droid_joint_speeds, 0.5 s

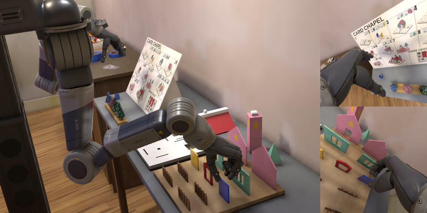R joints 87 8 -49 109 28 -83 -32, 399 -377 75, 0 0 -100, 100 0 0, 17, tips 15 31 125, 24 63 125, 6 63 125, -10 40 66, -21 39 59. L joints 99 39 -49 120 42 -101 4, 331 469 224, 0 0 -100, -91 -43 0, 96, tips 15 12 123, 21 -106 124, 4 -106 125, -13 -107 122, -28 -104 102. Torso joints 617. Base. Camera -2 -1113 635, 29 88 -39, 93 -35 -9

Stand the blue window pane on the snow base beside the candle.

[0.02, -0.07, 0.01, -0.07, -0.02, 0.08, -0.09, 0.85, 0.001, 0.008, -0.001, 0.000, 0.000, 0.000, 0.000, -0.002, 0.000, 0.000, 0.000, 0.000, 0.000, 0.000, 0.000, 0.00, 0.00, 0.00, 0.00, 0.00, 0.00, 0.00, 0.00, 0.000, 0.000, 0.000, 0.000, 0.000, 0.000, 0.000, 0.000, 0.000, 0.000, 0.000, 0.000, 0.000, 0.000, 0.000, 0.000, 0.000, 0.000, 0.000]
